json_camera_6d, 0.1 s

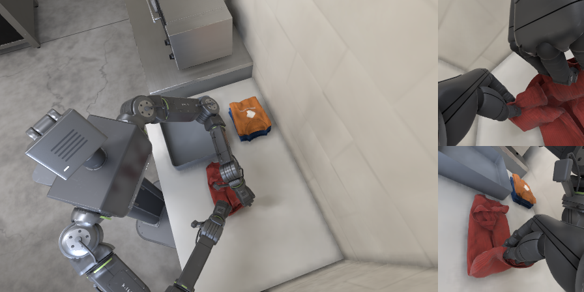R 8 276 1049, 10 36 93, 30 -90 31, 0, tips 11 36 105, 20 41 105, 3 43 107, -11 38 102, -23 40 92. L 110 242 1059, 15 36 92, -54 -75 38, 1, tips 12 -30 106, 14 -42 105, 2 -44 106, -11 -39 102, -23 -39 92. Base. Camera 1208, -5 -40 -92
{"right": {"position": [0.008, 0.276, 1.049], "rotation": [-0.948, -0.247, 0.201, 0.301, -0.901, 0.312], "gripper": 0.000, "thumb": [0.011, 0.036, 0.105], "index": [0.020, 0.041, 0.105], "middle": [0.003, 0.043, 0.107], "ring": [-0.011, 0.038, 0.102], "little": [-0.023, 0.040, 0.092]}, "left": {"position": [0.110, 0.242, 1.059], "rotation": [-0.832, 0.549, -0.085, -0.536, -0.753, 0.382], "gripper": 0.001, "thumb": [0.012, -0.030, 0.106], "index": [0.014, -0.042, 0.105], "middle": [0.002, -0.044, 0.106], "ring": [-0.011, -0.039, 0.102], "little": [-0.023, -0.039, 0.092]}, "base": [0.000, 0.000, 0.000]}

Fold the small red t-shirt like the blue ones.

{"right": {"position": [-0.004, 0.241, 1.059], "rotation": [-0.942, -0.263, 0.207, 0.315, -0.907, 0.280], "gripper": 0.000, "thumb": [0.015, 0.062, 0.093], "index": [0.016, 0.026, 0.097], "middle": [0.004, 0.033, 0.101], "ring": [-0.011, 0.038, 0.102], "little": [-0.023, 0.040, 0.092]}, "left": {"position": [0.099, 0.206, 1.069], "rotation": [-0.833, 0.547, -0.084, -0.538, -0.764, 0.356], "gripper": 0.000, "thumb": [0.016, -0.058, 0.094], "index": [0.017, -0.029, 0.100], "middle": [0.004, -0.036, 0.102], "ring": [-0.011, -0.038, 0.102], "little": [-0.023, -0.039, 0.092]}, "base": [0.000, 0.000, 0.000]}
